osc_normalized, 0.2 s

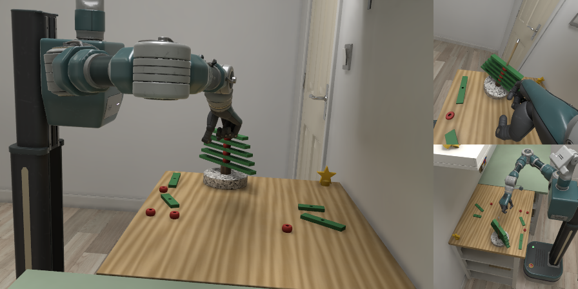R 381 37 162, -23 13 -96, 47 88 1, 22, tips 17 21 107, 17 73 108, 6 43 74, -10 40 66, -21 39 60. Base. Camera 450 -1143 409, -5 98 -21, 100 6 5

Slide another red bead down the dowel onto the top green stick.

[-0.114, -0.236, -0.144, -0.008, 0.002, 0.102, 0.55, 0.000, 0.000, 0.000, 0.000, 0.000, 0.000, 0.000, 0.000, 0.000, 0.000, 0.000, 0.000, 0.000, 0.000, 0.000, 0.000, 0.000, 0.000]
